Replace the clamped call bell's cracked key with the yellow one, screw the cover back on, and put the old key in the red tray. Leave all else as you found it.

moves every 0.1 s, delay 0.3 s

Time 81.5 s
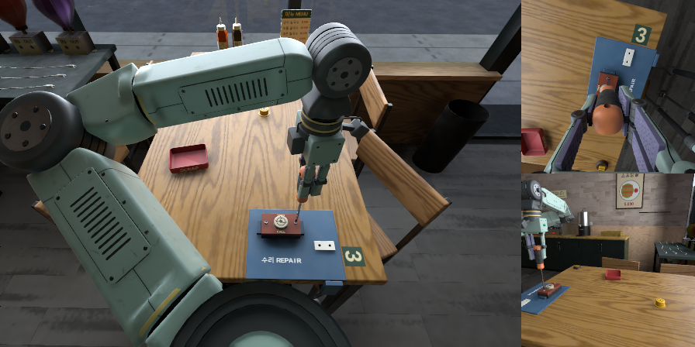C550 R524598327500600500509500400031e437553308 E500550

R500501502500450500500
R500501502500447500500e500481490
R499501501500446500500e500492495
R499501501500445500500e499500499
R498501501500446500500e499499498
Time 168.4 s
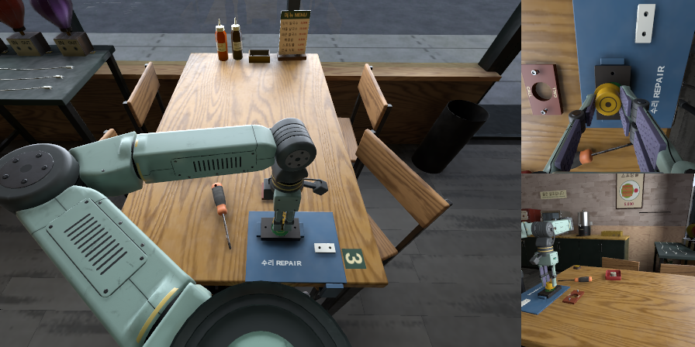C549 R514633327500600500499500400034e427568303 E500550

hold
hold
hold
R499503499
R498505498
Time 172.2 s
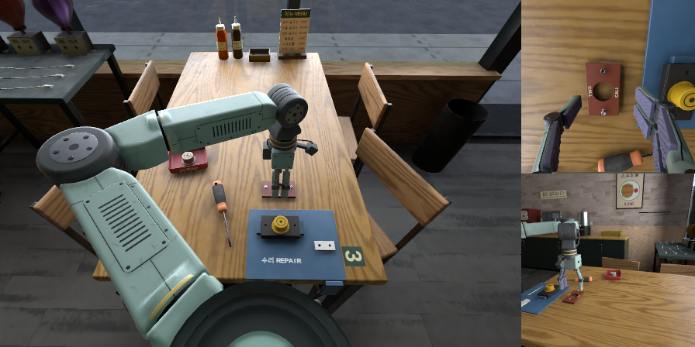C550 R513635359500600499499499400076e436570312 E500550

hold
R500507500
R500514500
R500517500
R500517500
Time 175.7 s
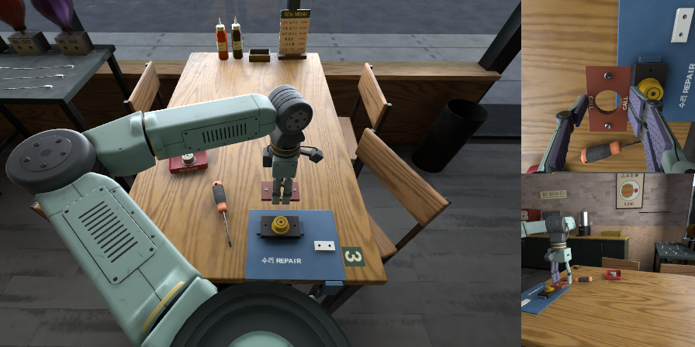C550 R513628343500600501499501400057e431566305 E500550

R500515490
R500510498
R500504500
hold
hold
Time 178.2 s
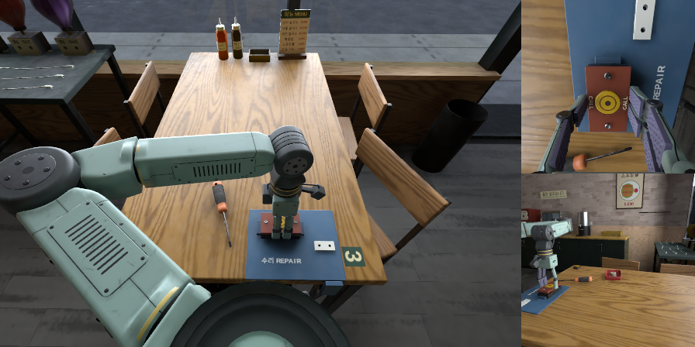C550 R513637326500600500500500400057e427569300 E500550

R500503500
hold
R500501500
hold
hold
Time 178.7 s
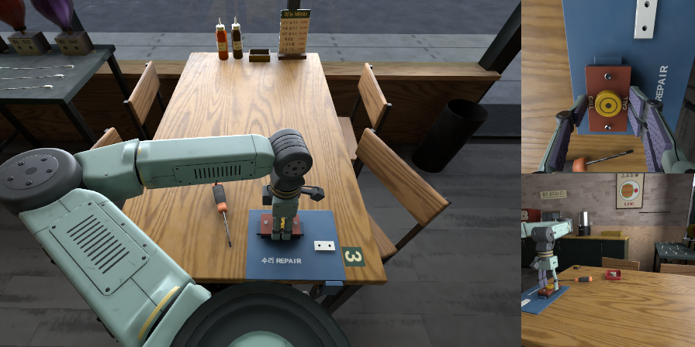C550 R513639327500600500499500400057e427570301 E500550

R500501500500500500517
hold
hold
hold
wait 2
R500495500500500500479
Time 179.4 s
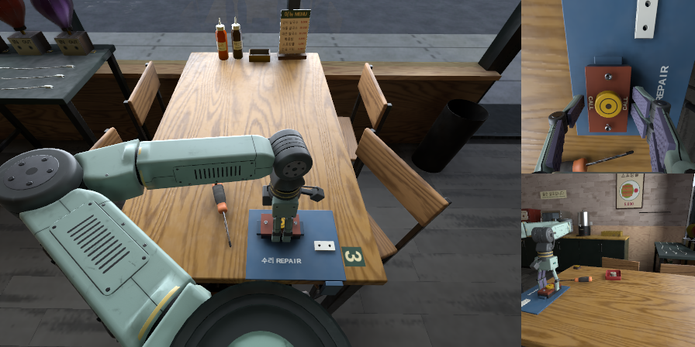C550 R513639327500600500499500400073e427570301 E500550

R500485500
R494478503500496500500e496492493
R486475508500489500500e491492486
R478477512500480500500
R476483514500472500500
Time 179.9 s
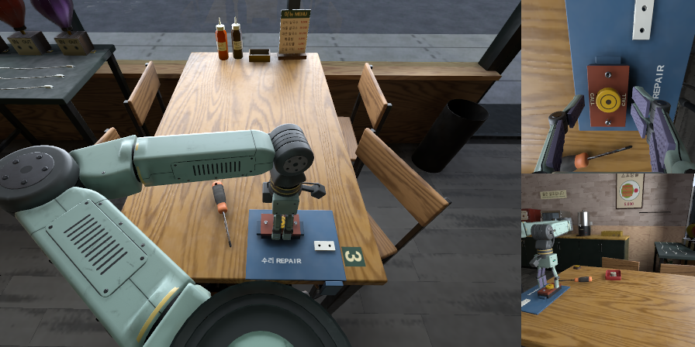C550 R513635327500600500499500400065e427569300 E500550

R475489515500467500500
R476493514500466500500
R477494513500464500500
R478495512500464501500
R479496512500464501500
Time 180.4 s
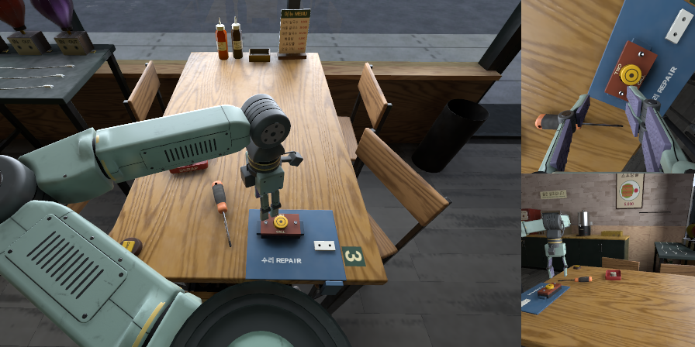C550 R501625334500600500545500411053e422563291 E500550

R479496512500464500500
R478497513500464500500
R477497513500464500500
R475498514500465500500
R473500515500466500500
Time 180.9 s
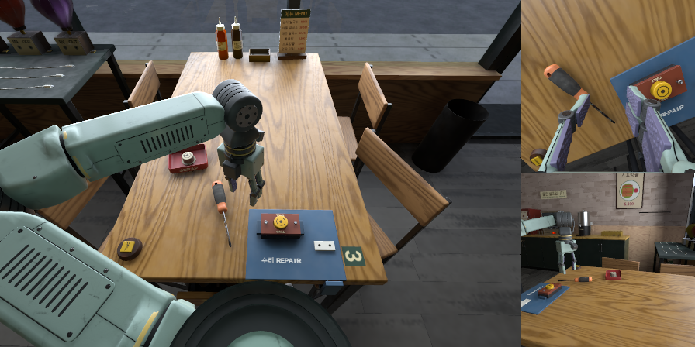C550 R489623340500600500591500459053e419559284 E500550

R474505515500471500500
R474512515500477501500
R481518511500486501500e497510499
R492519505
R498516501
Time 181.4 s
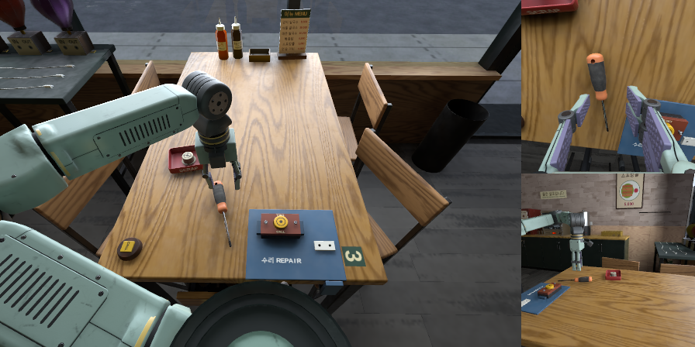C550 R475624348501600499598499519053e418556279 E500550

hold
R501501499501500500500
hold
R500500500
R499504502
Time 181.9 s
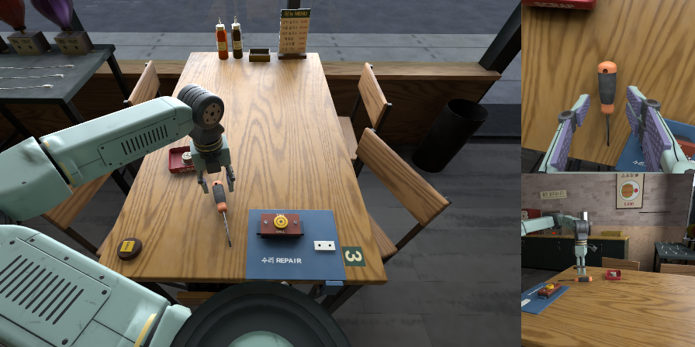C550 R472631350500600499596500527053e417560279 E500550

R498510504
R498516504
R498521502500499500500
R499521502
R500518501
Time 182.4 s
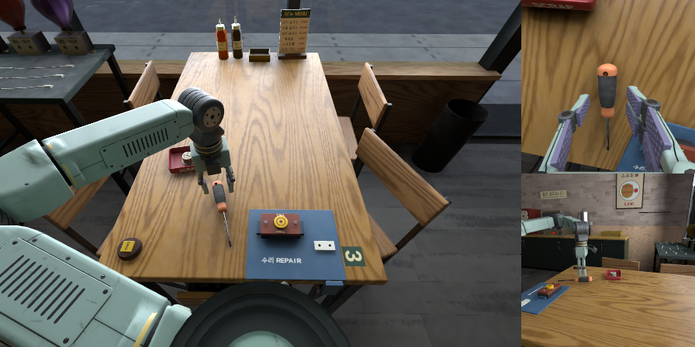C550 R471634351500600500596500527053e417561279 E500550

R500513500
R500510500
R500507500
hold
hold
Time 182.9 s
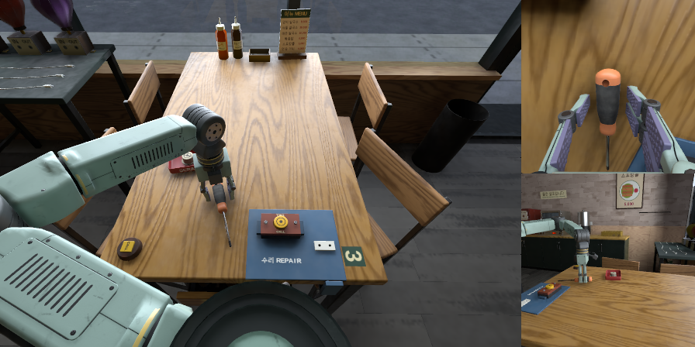C550 R471644352500600500596500528053e417566281 E500550

R500499500500500500460
R500500500500500500460
R500500500500500500460
R500500500500500500460
R500500500500500500462
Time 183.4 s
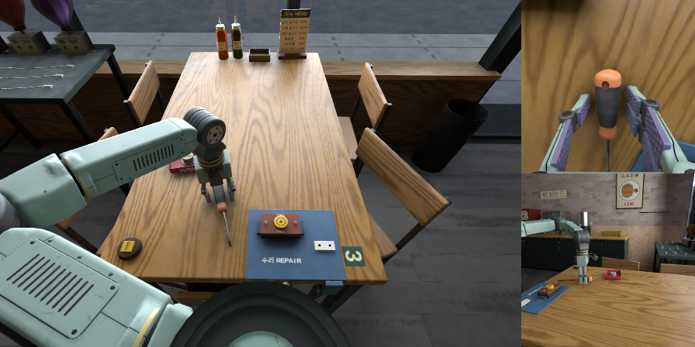C550 R471644352500600500596500528050e417567281 E500550

hold
hold
hold
hold
hold
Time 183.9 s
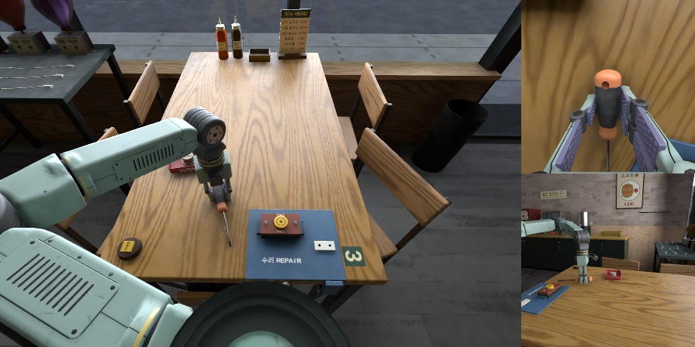C550 R471644352500600500596500528032e417567281 E500550

hold
hold
R500490500
R500479500500502500500
R498470500500509500500
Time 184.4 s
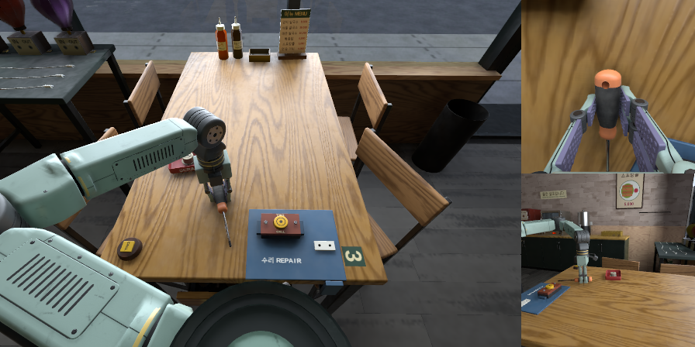C550 R471644352500600500596500528032e417567281 E500550

R497466501500517500500
R496470501499526500500
R496477500499533499500
R499484498498535497500
R501487495497536496500
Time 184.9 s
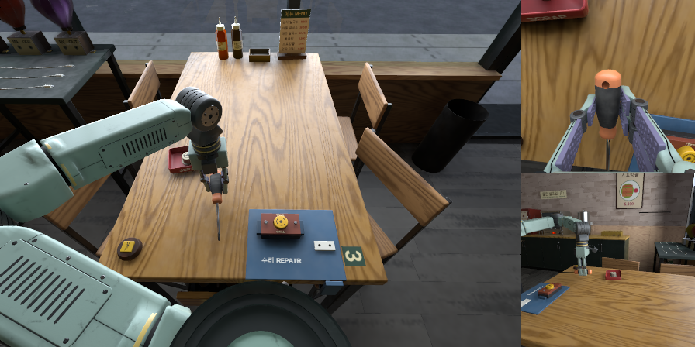C550 R470629352500600500600500503032e417560279 E500550

R503488492497535495500e498509499
R504487489496534493500e498510499
R505485486495533492500e499507500
R505484484494533491500e499508501
R505484482494533490500
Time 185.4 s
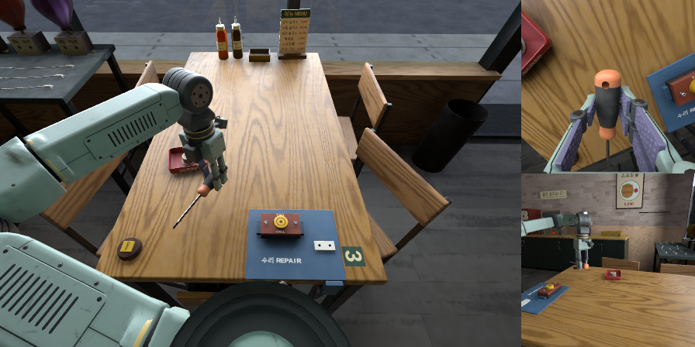C550 R470622349506600495584492447032e416562277 E500550

R505484481494531489500e500498499
R505484480493530488500e501488498
R505483478493529487500e503480498
R505483477493528485500e503478496
R505483477493526484500e503482496
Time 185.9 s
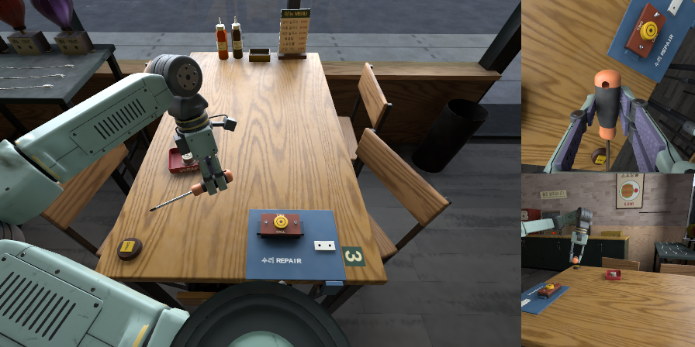C550 R473613339517595476531471409032e416563277 E500550

R506483476493525482500e502489497
R508483476493523480500e502492499
R510482476492522477500e500501501
R512483478493519475500e499504500
R515485481493515473500e497514501
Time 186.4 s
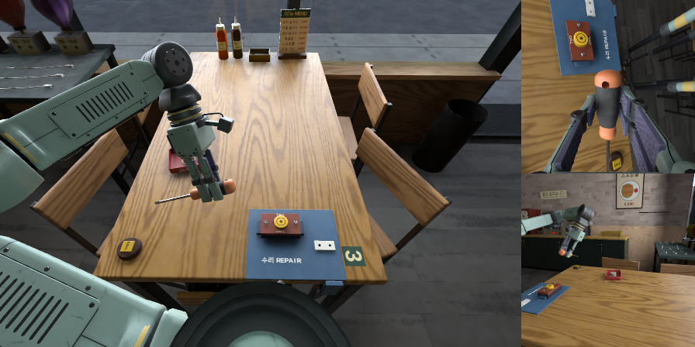C550 R476604327528585455479460411032e417555275 E500550

R519486484493511471500e495528503
R523489490494506468500e494541503
R525491497495501468500e495544501
R527494505496495469500
R527497513495490472500
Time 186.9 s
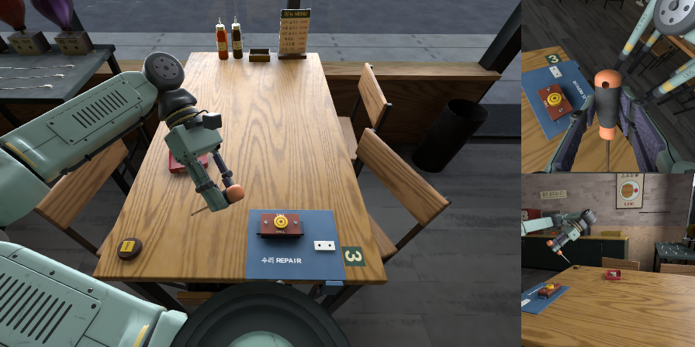C550 R485596317549559436437473427032e415561274 E500550

R524500520493486476500
R521502524492484480500e503536497
R514503521493486486500e503527496
R508502515495491492500e502518496
R504502508497495496500e501509498
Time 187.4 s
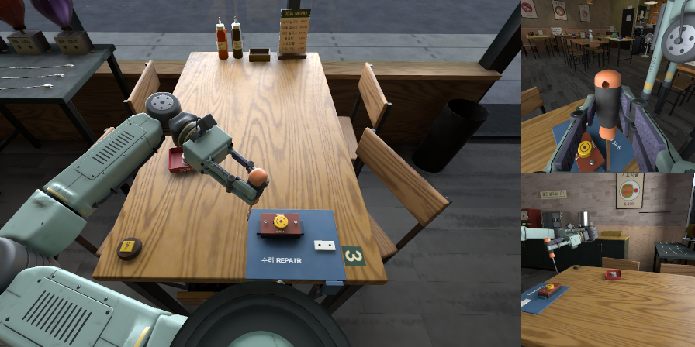C550 R498593323580519442442499419032e414586275 E500550

R501501502e500502499
hold
hold
R503504499
R505509499
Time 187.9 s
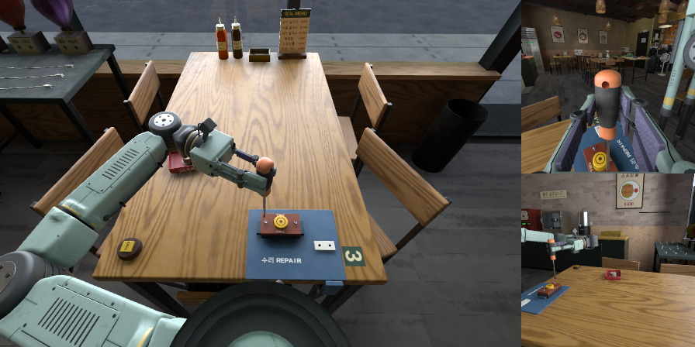C550 R501594328587505452451500413032e415595273 E500550

R503510499
R501508499
R500506500
R500506500
hold
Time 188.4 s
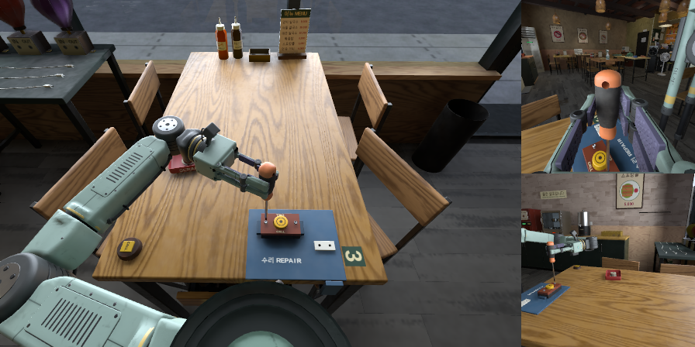C550 R503598327587505451451500413032e416596273 E500550

hold
hold
R500500500501500501508
hold
R500500500501500502500
R500500501503500504500
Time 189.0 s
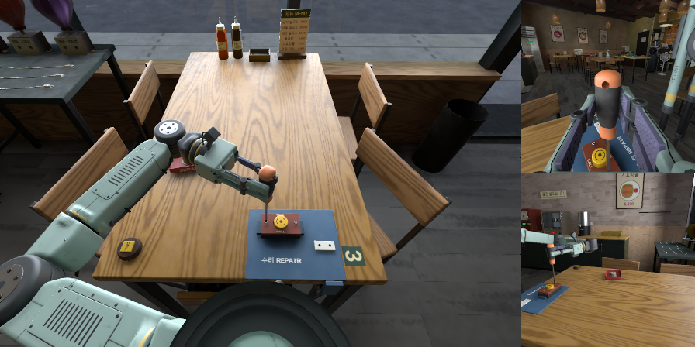C550 R503600327587505451451500413032e416598273 E500550

R499500501505500508500
R499500501507500513500
R499500500509500516500e495469500
R500500500510500516500
R500500501510500516500
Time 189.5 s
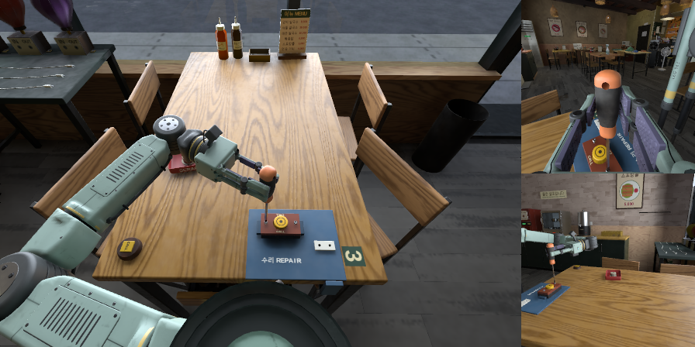C550 R503599327586515452451500413033e415592274 E500550

R500500501510500517500
R500500500510500516500e499463497
R500500500511500516500
R500500501510500516500
R500500501510499516500
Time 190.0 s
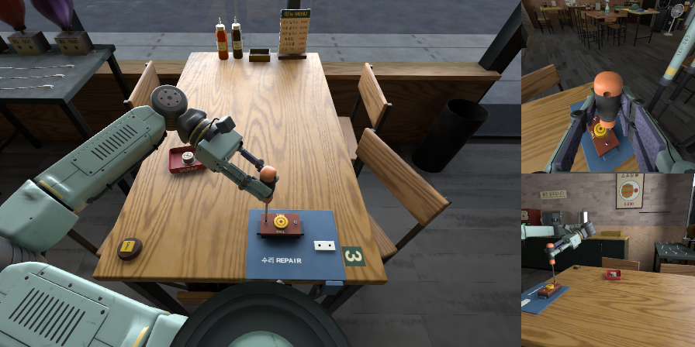C550 R503599327578545456451499413032e414578274 E500550

R501500500510500516500
R500501500509500516500
R500501499509500517500
R500502499509500517500
R501502499508500517500e509474502
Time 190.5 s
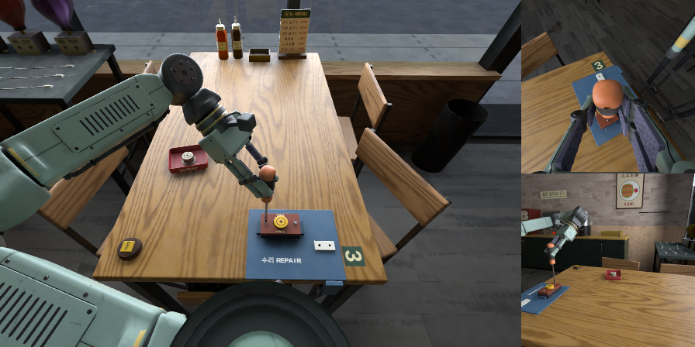C550 R503599328559574468451501413031e415559273 E500550

R501503499508500517500e507486507
R501503499508500517500e505497512
R500503499508500517500e505501516
R500503499508500517500e506501518
R500504498508500516500e508498518
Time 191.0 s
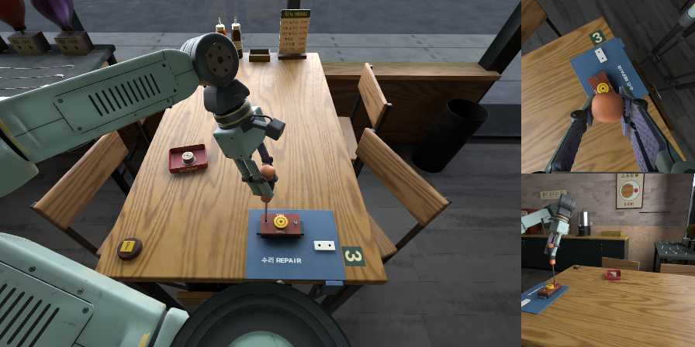C550 R503598328533593482451501413032e420545274 E500550

R500504498507500514500e508497516
R500504499504500510500e506498513
R500503499502500506490e504500509
R500503499
hold
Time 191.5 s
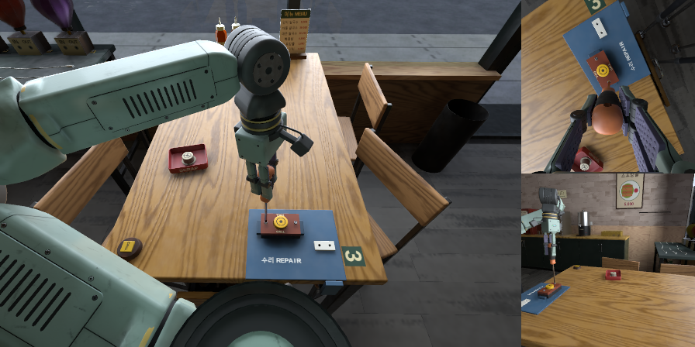C550 R504598327505600498451501413031e423545282 E500550

hold
hold
hold
hold
hold
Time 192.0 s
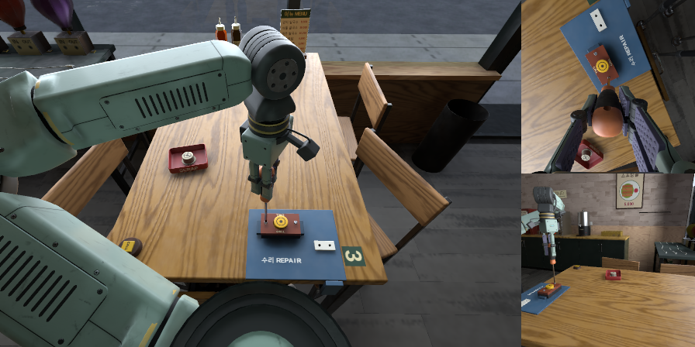C550 R504598327500600501451501413031e424544284 E500550

R500499500
R500496501499496500500
R500496501500476500500e501499501
R499498500500454500500e500499499
R499500499500444500500e500498498
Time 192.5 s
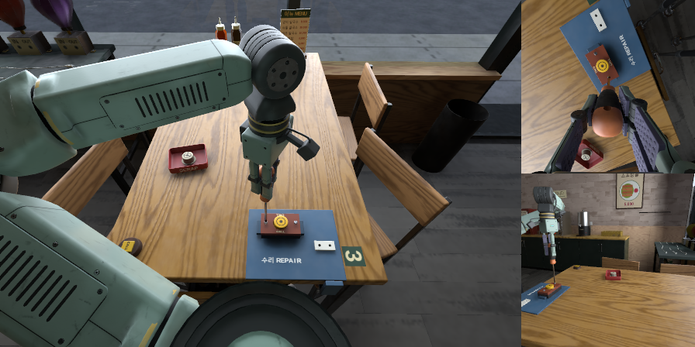C550 R504598327500600500452500412030e424544284 E500550

R499500499500442500500e499502500
R499500499500443499500e498503499
R499500500500443499500e499499498
R499500499500443500500e500500500
R500500499500442500500e500502501
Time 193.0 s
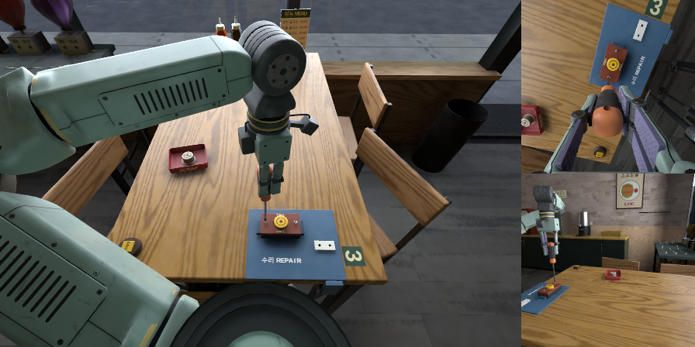C550 R503597327500600500547500412030e424544284 E500550

R500500499500442500500e500499499
R500500499500443500500e500499499
R500503498500441500500e499503501
R501506499500450500500e499501500
R500505500500491500500e498509504
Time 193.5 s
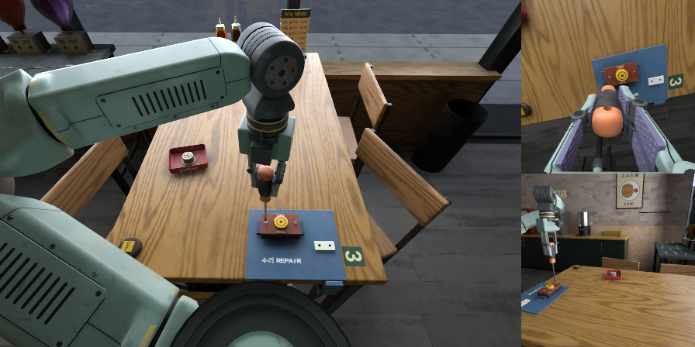C550 R503597327500600500599500489030e424544283 E500550

R499503501500533500500e497516507
R499502501500553500500
R500502501500559500500
R500502501500560500500e499515508
R500503502500559500500e500504503
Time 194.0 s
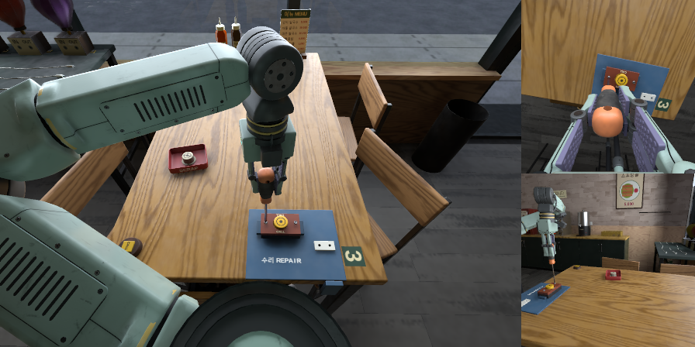C550 R503598327500600500600500508030e423547285 E500550

R500503501500558500500e500501501
R501503501500560500500e500501501
R501503501500560500500e500502501
R501503501500559500500e500499500
R501503501500559500500e500500501
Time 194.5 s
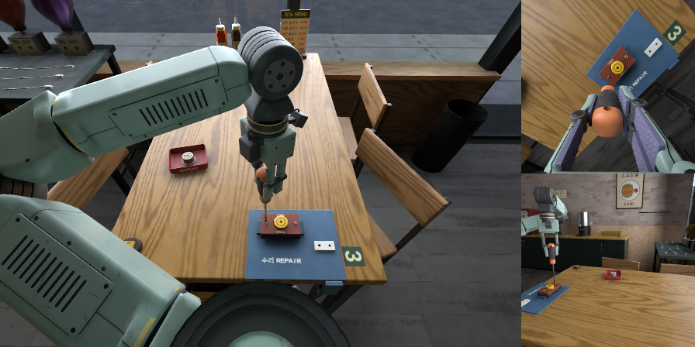C550 R503598327500600500543500410030e423554289 E500550

R501502500500559500500e499504502
R501502500500558500500e500502501
R501502500500559500500e500500500
R501502499500560500500e500500500
R501502499500559500500e499504502
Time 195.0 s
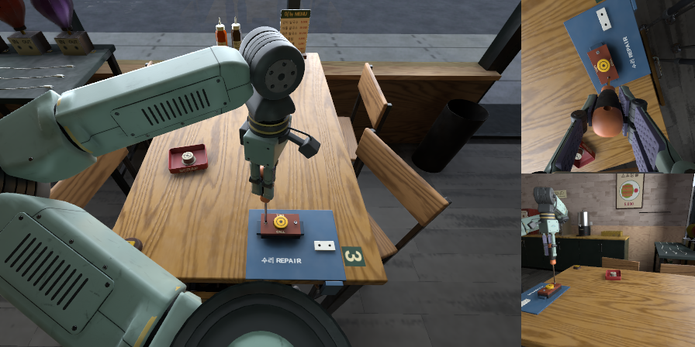C550 R504599327500600500450500413030e423554290 E500550

R501502499500559500500e500499500
R500502499500558500500e500499499
R500502499500558500500e499501499
R500501499500554500500
R500498499500534501500
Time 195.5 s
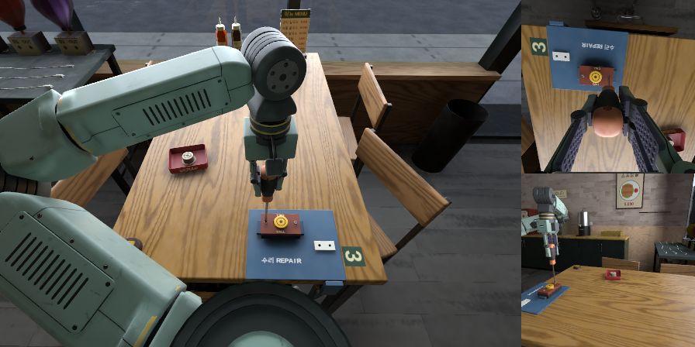C550 R504599327500600500401500515030e423554290 E500550

R500495499500510500500
R499495500500478500500e500484492
R500498501500454500500e501472486
R500500502500444500500e502475488
R500500502500442500500
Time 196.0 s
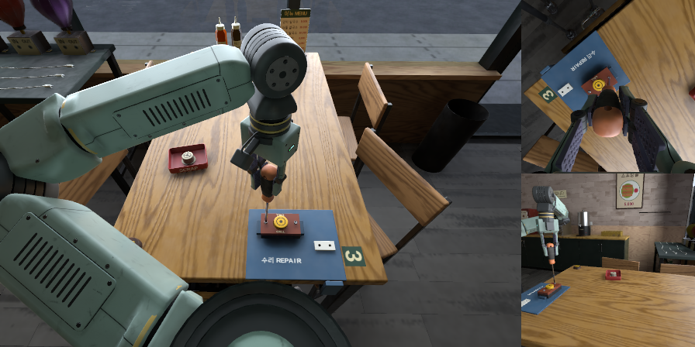C550 R504597327500600500413500549030e423554290 E500550

R500499501500441500500e503481490
R499500500500442500500e501490493
R499500501500442500500e499501499
R499500501500441500500e499502500
R499500500500442500500e499503500
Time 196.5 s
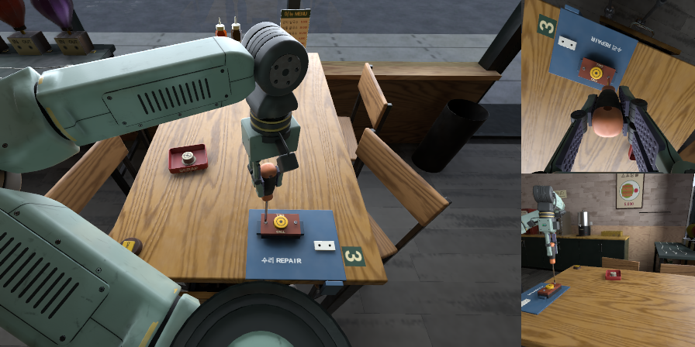C550 R504597327500600500410500457030e425544285 E500550

R499500500500442500500e497503499
R499500500500442500500e499499498
R499500500500442500500e499499498
R499499499500441500500e499503500
R499499499500441500500e499501499
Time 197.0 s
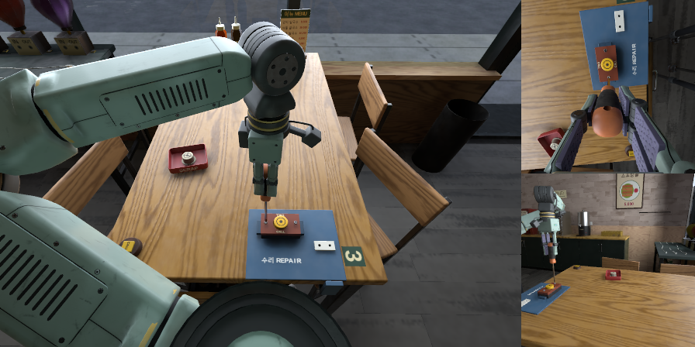C550 R504597327500600500497500400030e424544284 E500550

R499500499500442500500e500499498
R500500499500442500500e500501500
R500500499500442500500e500501500
R500500499500442500500e501497498
R500500498500441500500e500499499
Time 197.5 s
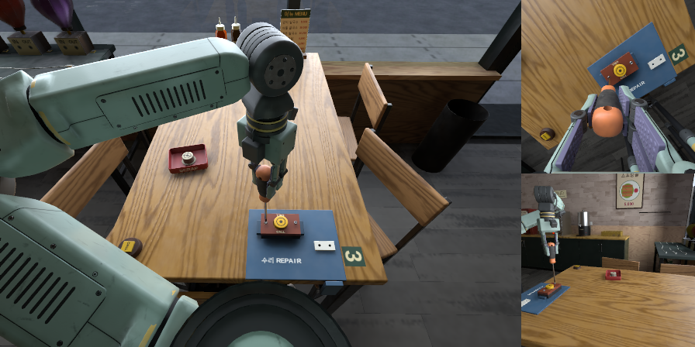C550 R503597327500600500588500452030e424544284 E500550

R500500498500442500500e500503502
R501503499499442500500e500500501
R501506500499445500500e500502502
R501505500500466500500e500503502
R500502500500488500500e500502501
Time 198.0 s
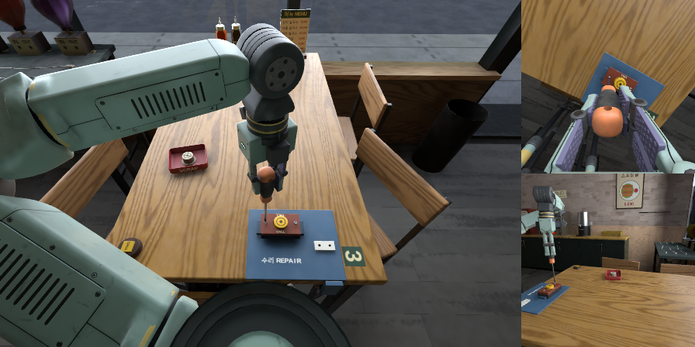C550 R503598326500600500583500556030e424544283 E500550

hold
hold
R500502500501525501500
R499502500501549500500
R499502501500559500500
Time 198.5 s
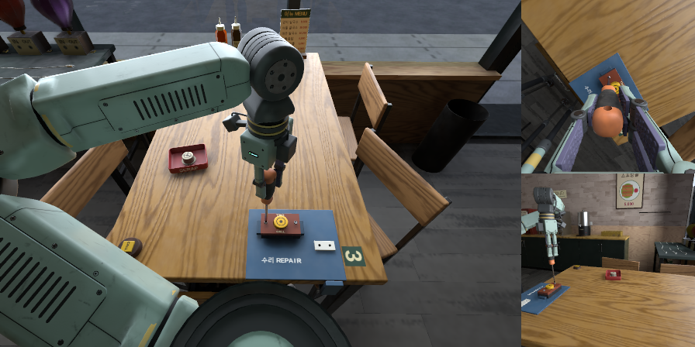C550 R503599326501600500553500585030e424545284 E500550

R499502501500560500500e498517508
R499502501500559500500e499502500
R499502501500560500500e499504501
R500502501500560500500e500502501
R500502501500560500500e500498499
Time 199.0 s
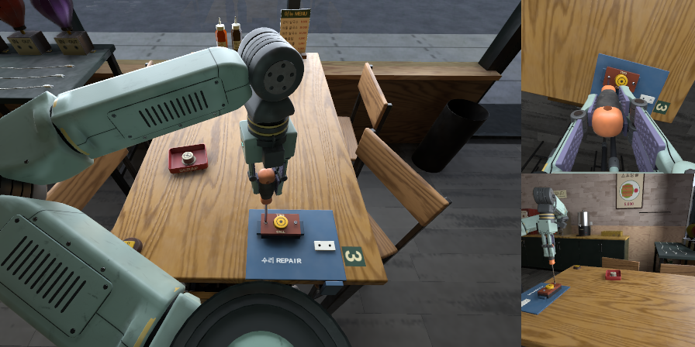C550 R503599326500600500599500511030e423554289 E500550

R500502501500560500500e500502501
R500502501500559500500e500501501
R500502501500560500500e501499500
R501502501500561500500e500501501
R501502501500559500500e501501502
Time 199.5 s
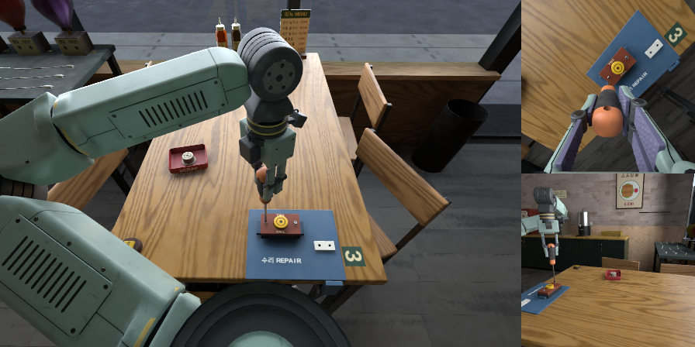C550 R503599327500600500547500412030e423554289 E500550

R501502501500559500500e501500502
R501502500500559500500e501500501
R501502500500561500500e501499501
R501502499500559500500e500505503
R501502499500560500500e500501501
